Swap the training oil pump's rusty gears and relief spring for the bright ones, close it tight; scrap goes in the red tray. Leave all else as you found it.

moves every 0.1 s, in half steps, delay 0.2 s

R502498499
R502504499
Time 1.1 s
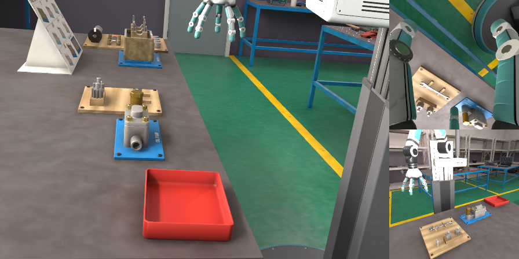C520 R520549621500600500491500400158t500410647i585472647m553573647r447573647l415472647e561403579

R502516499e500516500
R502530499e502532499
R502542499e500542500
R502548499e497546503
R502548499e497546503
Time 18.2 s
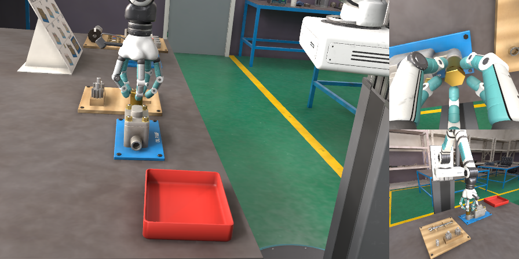C520 R468580539500600500589500545043t500471646i527491647m517524647r483524647l472491647e534439540

hold
hold
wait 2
R502500504
hold
hold
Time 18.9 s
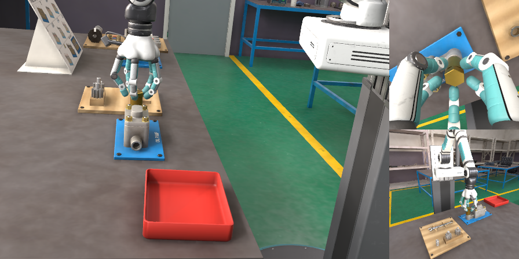C520 R468580539500600500597500524043t500471646i527491647m517524647r483524647l472491647e534439540

Rm499499500r501499500l501500500
R502498499500498500500t500504500i496501500m497497500r503497500l504501500
Rt500505500i495502500m497496500r503496500l505501500
R503498501500492500500m497496500r503496500l505502500
R503498501500454500500t500505500i495502500m497495500r503496500l505502500
R503498501500416500500t500505500i495502500m497496500r503496500l505502500
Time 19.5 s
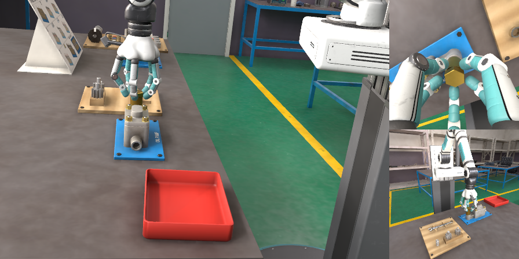C520 R468580539500600500597500525037t500474647i525492647m516522647r484522647l475492647e533439540

R501498502500400500500t500505500i499500500m497495500r503495500l505502500
R501498502500396500500t500500499m500499499r503495500l506502500
R503498501500396500500t500506497i489503495m495490495r506493495l509503495
R501498502500396500500t500518490i473508484m486477484r515480484l524508484
R501498502498396501500t500528482i460512470m478466470r522470470l535512470
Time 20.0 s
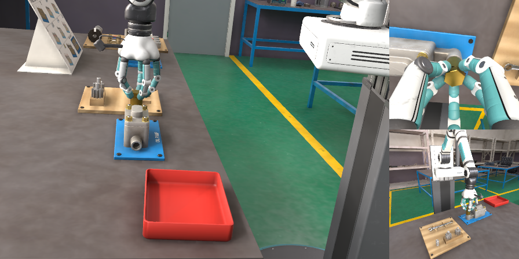C520 R468580539500600500556500583029t500478647i524493648m512520648r487518648l480494648e534439540

R500498500498396501500t500529480i459513466m477464466r524468467l538513467
R500496500500398500500i460513467r524469468
R500496500500398500500
R500496500500396500500m480463467
R500496500500396500500i461512468r525470468l536513468
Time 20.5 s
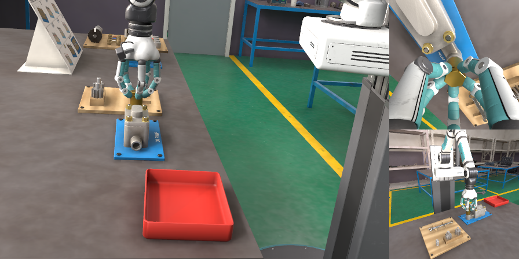C520 R469580539500600500463500593024t500481645i521494646m510519646r487515646l482494646e533439540

R500496500500396500500
R500496500500396500500
R500496500500396500500
R502496499500398500500i461513468m481463468r526470469l536514469
R502496499500398500500
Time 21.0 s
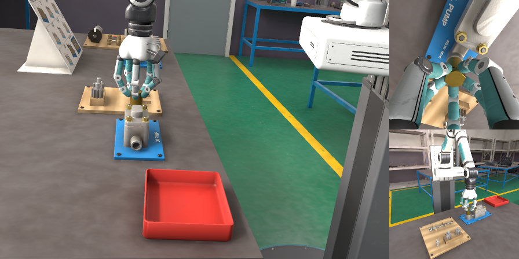C520 R468580539500600500402500521024t500481645i521494646m509519646r487515646l482494646e533439540

R502496499500396500500
R502496499500396500500t500527481m481462467
R502496499500396500500
R504496498500396500500
R504496498500398500500
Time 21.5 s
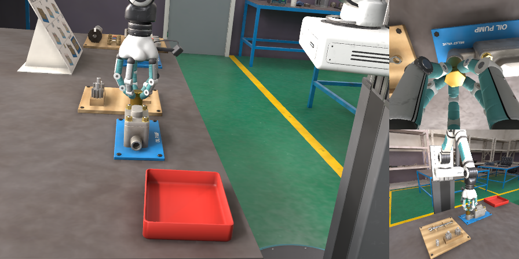C520 R468580539500600500428500431024t500481645i521494646m510519646r488515646l482494646e534439540

R504496498502398499500
R504496498500396500500
R504496500500396500500m482462467r526471469
R504496500500396500500
R504496500500396500500
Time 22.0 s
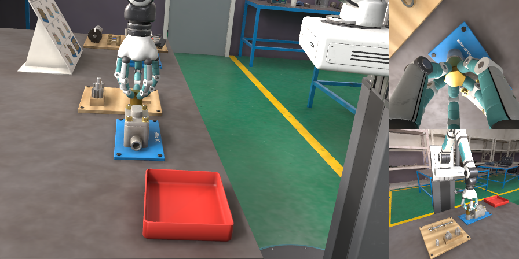C520 R468580539500600500517500401024t500481645i521493646m510519646r488515646l482494646e533439540

R504496500500398500500
R505496502500398500500i461515467
R503496503500410500500
R503496503500448500500
hold
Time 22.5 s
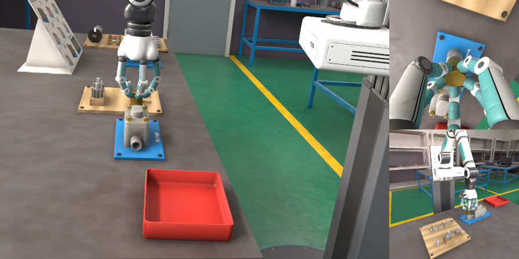C520 R468580539500600500591500458024t500481645i521493646m511519646r489516646l483495646e533439540

R503496503498498501500
hold
hold
Rt500519489i472512481m485474481r518479482l525510482
R503496503500502500500t500505498i493503497m497493497r505494497l507502497
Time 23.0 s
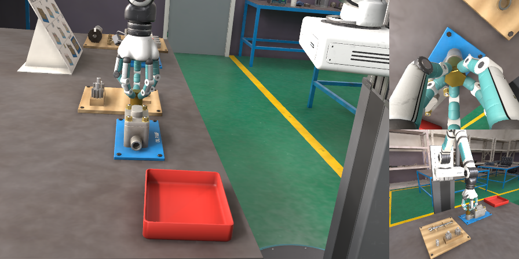C520 R468580539500600500598500481024t500481645i521493646m511519646r489516646l483495646e534439540

Rt500499500i500500501m500500501r500501500l499500500
R503496503500504500500i500499500m501500500
Rt500500499i500500499m500500499r500500499l500500499
R503498503500510500500t500500499i500500499m500500499r500500499l500500499
R503498501500544500500t500497499i503500499m502502499r499502499l498499499
R503498501500582500500t500493499i506499499m505504499r496506499l493497499
R503498501500600500500t500492500m505503500r496506500l492497500
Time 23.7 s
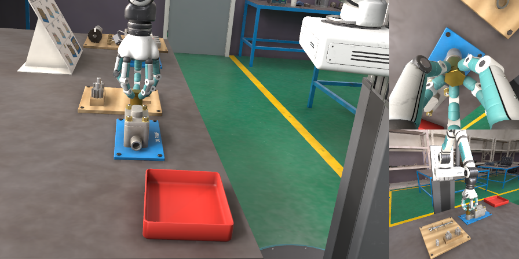C520 R468580539500600500597500476029t500478646i523492647m512521647r487518646l479494647e534439540

R503498501501602502500t500493501r497504501l494498501
R501498502501604502500t500498501i501500500
R501498502498604501500t500501501l500500501
R501498502498602501500
R503498501500602500500
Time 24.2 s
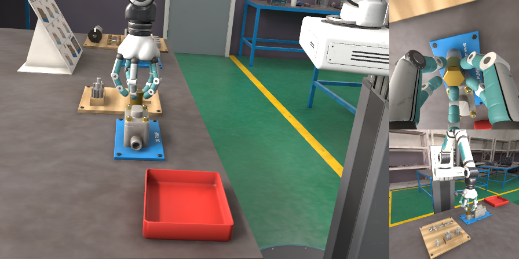C520 R468580539500600501543501410043t500469646i529491646m517523646r483523646l472491646e534439540

R503498501500602500500
R503498501500602500500
R503498503500604500500
R501498502500604500500
R501498502498602501500
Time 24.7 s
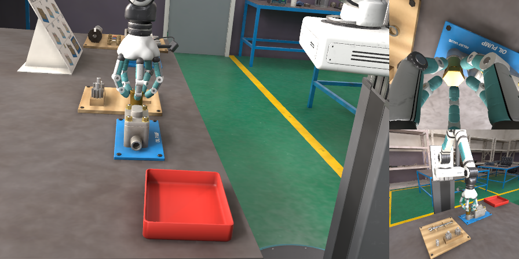C520 R468580539500600500450500413042t500471647i528491646m517524646r483523647l473491647e534439540

R503498501498602501500
R503498501500604500500
R503498501500604500500
R501498502500602500500
R501498502500602500500
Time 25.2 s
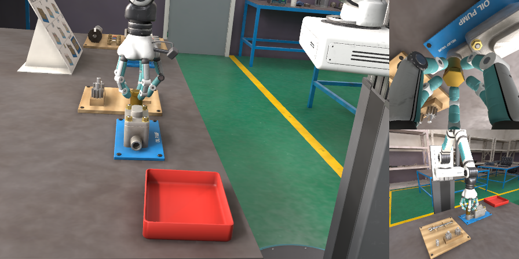C520 R468580539500600500400500493042t500471647i528491646m517524646r483523647l473491647e534439540

R503498501500602500500
R503498501501602502500
R501498502501604502500
R501498502498604501500
R503498503498602501500
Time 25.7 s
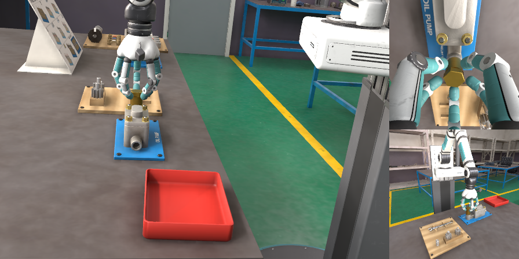C520 R468580539500600501437500578042t500471647i528491646m517524646r483523647l473491647e534439540

R503498503500602500500
R503498501500602500500
R503498501500602500500
R503498501500604500500
R501498502501604502500
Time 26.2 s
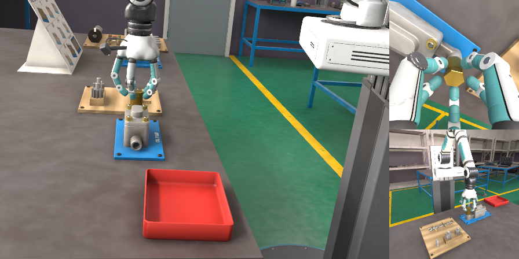C520 R468580539500600500529500596042t500471647i528491646m517524646r483523647l473491647e534439540

R501498502501602502500
R503498501500592500500
R503498501500556500500
hold
hold
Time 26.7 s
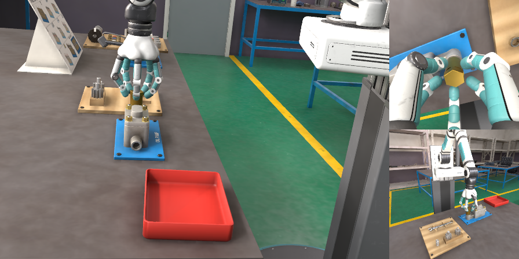C520 R468580539500600500595500532042t500471647i528491646m517524646r483523647l473491647e534439540

Ri501500500l501500499
Rt500504500i497501500m498497500r502497500l505501499
Rt500505500i496501501m497496500r503496500l505502500
Rt500505500r503496500
R503498501498490501500t500505500i496501500m497496500r503496500l504502500
R503498501498454501500t500505500i494502500m497496500r503496500l505502500
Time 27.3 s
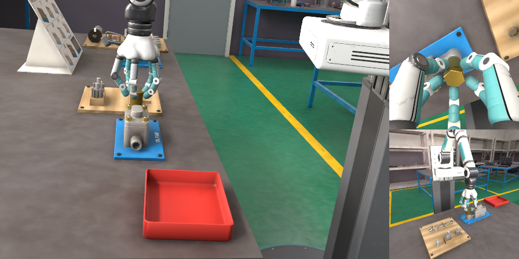C520 R468580539500600501597500525037t500474647i527491646m516522647r484522647l476492646e534439540

R501498502500416500500t500501500m497496500r503496500l505502500
R503498503500400500500i495502500m500499500r503495500l500500499
R503498501500396500500t500511495i488503493m493488493r508489493l513504493
R501498502500396500500t500523487i473508481m484476481r517477481l528509481
R501498502500396500500t500532479i461511467m477467468r524468467l539512468
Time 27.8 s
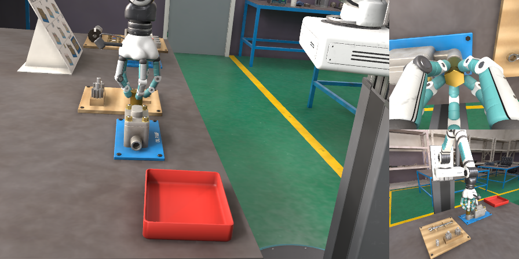C520 R468580539500600500571500570030t500476647i522493648m513519647r487518648l479493648e534439540

R501496502500396500500t500531479m478467469r524469468
R501496502500398500500l537513469
R501494502500398500500t500529480i461507470m481466470r526471469l536514470
R501494502500396500500i461506470
R500494500500396500500
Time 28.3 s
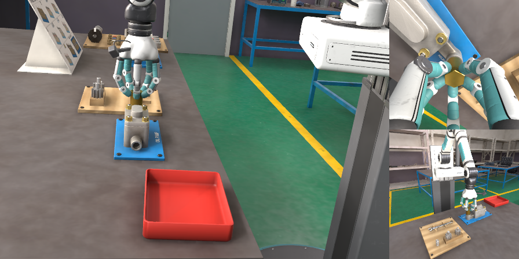C520 R468580539500600500482500598024t500479646i521497645m509518645r487514646l482493645e534439540

R500494500500396500500
R500494500498396501500
R502494499498396501500i461505470m482466470r527472469l536514470
R502494499501398502500
R502494499501398502500
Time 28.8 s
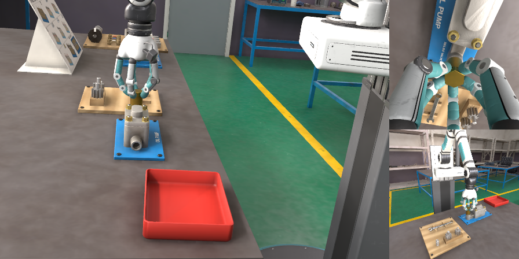C520 R468580539501600500408500540024t500479646i521496646m510518645r487515646l482493645e534439540

R502494499500396500500i460504469m482466470l535514470
R502494499500396500500
R502494499500396500500
R502494499500396500500
R504496498500396500500
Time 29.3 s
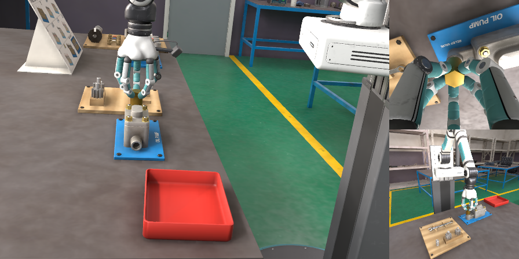C520 R468580539500600500415500447024t500479646i521495646m510517645r488515646l482494645e534439540

R504496498500396500500
R504494500500398500500
R504494500500398500500i460503469m482466470r527473469l535515471
R504496500500396500500
R504496500499396498500
